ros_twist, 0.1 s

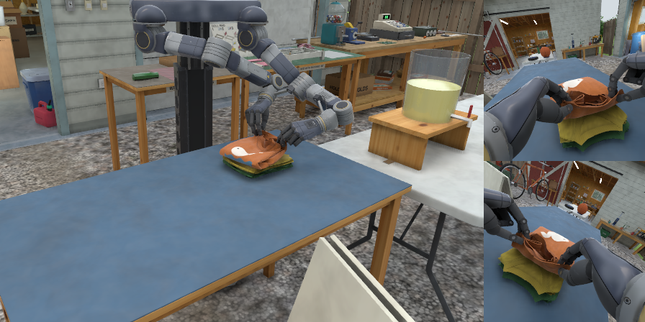R 391 138 94, 40 -12 -91, 48 -82 32, 0, tips 15 41 123, 24 56 125, 6 56 125, -10 43 55, -22 42 50. L 515 178 95, -39 -50 -78, -38 85 -36, 0, tips 21 -43 123, 26 -59 126, 7 -48 122, -10 -43 56, -22 -42 51. Base. Camera 1772 -441 639, -86 32 -41, 33 94 3

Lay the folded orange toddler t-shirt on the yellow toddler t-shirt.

right_twist: {linear: {x: -0.018, y: 0.013, z: -0.024}, angular: {x: -0.06, y: 0.06, z: -0.09}}
right_gripper: {position: 0.000}
right_thumb: {thumb_x: 0.000, thumb_y: 0.000, thumb_z: 0.000}
right_index: {index_x: 0.000, index_y: 0.000, index_z: 0.000}
right_middle: {middle_x: 0.000, middle_y: 0.000, middle_z: 0.000}
right_ring: {ring_x: 0.000, ring_y: 0.000, ring_z: 0.000}
right_little: {little_x: 0.000, little_y: 0.000, little_z: 0.000}
left_twist: {linear: {x: -0.005, y: 0.008, z: -0.023}, angular: {x: -0.13, y: 0.03, z: 0.01}}
left_gripper: {position: 0.000}
left_thumb: {thumb_x: 0.000, thumb_y: 0.000, thumb_z: 0.000}
left_index: {index_x: 0.000, index_y: 0.000, index_z: 0.000}
left_middle: {middle_x: 0.000, middle_y: 0.000, middle_z: 0.000}
left_ring: {ring_x: 0.000, ring_y: 0.000, ring_z: 0.000}
left_little: {little_x: 0.000, little_y: 0.000, little_z: 0.000}
cmd_vel: {linear: {x: 0.000, y: 0.000}, angular: {z: 0.00}}
